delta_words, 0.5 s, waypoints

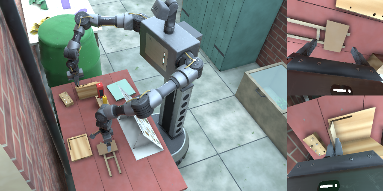R -431 1477 1385, 1 100 -3, 93 0 38, 4. L -176 1497 911, 0 100 0, -35 0 94, 110. Base. Camera 1576, 3 75 66, 100 -4 0

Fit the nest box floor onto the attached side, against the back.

R right 2 near 4 tipaway 1 close 3 L right 0 B500500500
